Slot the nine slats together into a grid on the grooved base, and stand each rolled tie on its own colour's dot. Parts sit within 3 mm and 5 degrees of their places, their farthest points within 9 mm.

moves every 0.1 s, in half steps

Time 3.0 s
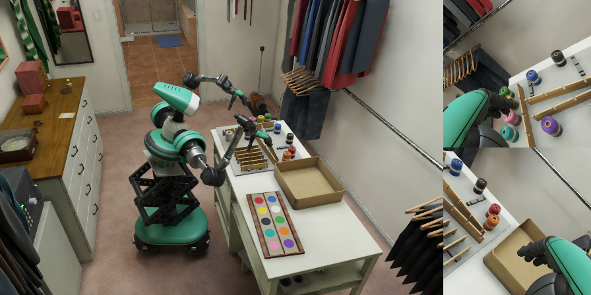C536 R548749591500600500587500549096t515488623i521606624m504606625r487607622l472604602e489769550 L524745690500600500412500452096t515512623i521394624m504394625r487393622l472396602e449724740

hold
L500502500
R500502500e489492494 Le498494504
Re475482487 L500502500e496484504
Re466472483 L499500501e491474505
Re461470481 Le493472507
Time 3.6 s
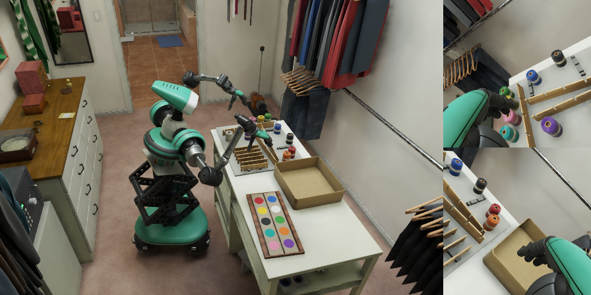C536 R548749591500600500587500549096t515488623i521606624m504606625r487607622l472604602e485766548 L524745690500600500412500452096t515512623i521394624m504394625r487393622l472396602e448721740

Re461466481 Le491468505
Re461464481 L500500500e493468504
R500502500e467466484 Le493470504
Re472470487 L500500500e493474501
R500498500e478476490 L500500500e494480500
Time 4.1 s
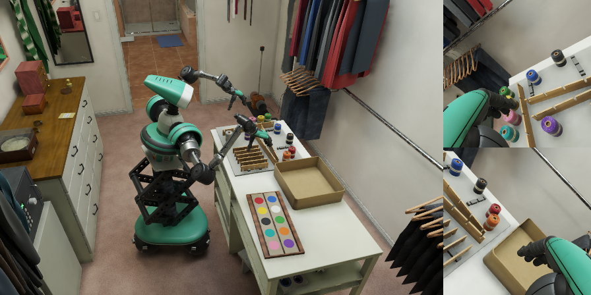C536 R548749591500600500587500549096t515488623i521606624m504606625r487607622l472604602e476758544 L524745690500600500412500452096t515512623i521394624m504394625r487393622l472396602e445713741

Re488486495 L500500500e497488500
hold
hold
hold
hold
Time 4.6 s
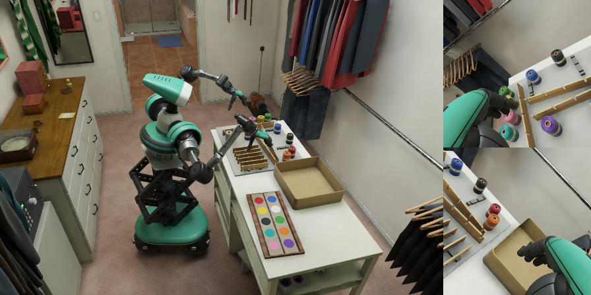C536 R548749591500600500587500549096t515488623i521606624m504606625r487607622l472604602e474756543 L524745690500600500412500452096t515512623i521394624m504394625r487393622l472396602e445712741

hold
hold
Lr500502501
Li501500500m501500500r500525500l501510505
Li502500500m502500500r501555484l504540505
Li502500500r502559458l507562483
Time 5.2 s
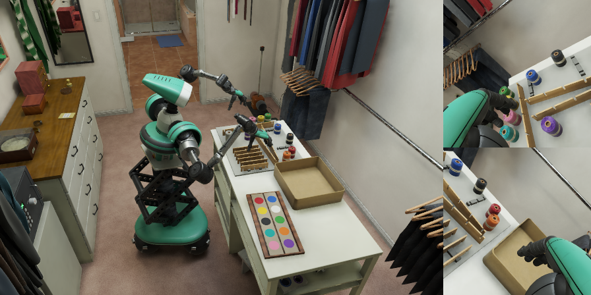C536 R548749591500600500587500549096t515488623i521606624m504606625r487607622l472604602e474756543 L524745690500600500412500452096t515512623i522395624m505394625r488423620l473411609e445712741

Lr502537446l506551456
Lr501512463l503523457
Lr501501485l500502474
Lr500499497l500500494
L500502503500502500500t500497501i501506501m500503500r500500498l500499496
